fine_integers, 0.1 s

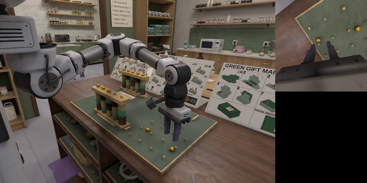R 556 -296 81, 0 0 -100, 24 97 0, 36. Base. Camera 137 -560 431, 64 68 -36, 73 -68 1
55551,-29559,8146,3794,31148,39,3591,0,0,0

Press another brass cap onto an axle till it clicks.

55828,-30461,7146,3979,31131,27,3591,7,-3,1
